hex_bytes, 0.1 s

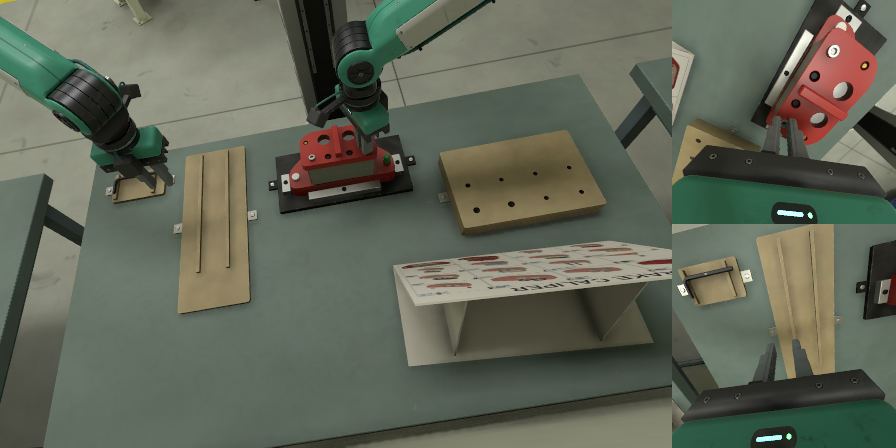R -413 589 417, 0 100 0, 99 0 13, 24. L -11 608 485, 1 100 -1, -47 1 88, 11. Base. Camera 1541, -10 89 45, 99 11 0

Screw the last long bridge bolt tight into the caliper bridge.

800800800800800800C8C8008008008017FBA9FFFF800800800
